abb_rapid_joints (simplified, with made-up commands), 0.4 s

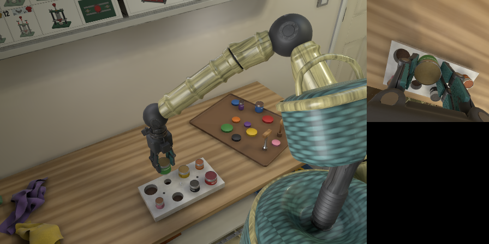R joints 133 -3 55 102 -45 -55 60, 596 217 118, 1 0 -100, 25 -97 1, 49. Torso joints 518. Camera -194 346 949, 75 -21 -63, -32 -94 -7
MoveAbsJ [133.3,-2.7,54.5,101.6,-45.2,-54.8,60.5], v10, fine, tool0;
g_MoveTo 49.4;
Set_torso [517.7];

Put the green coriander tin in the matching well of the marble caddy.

MoveAbsJ [132.6,-9.6,56.4,98.9,-43.9,-53.0,64.5], v200, fine, tool0;
g_MoveTo 40.3;
Set_torso [518.7];
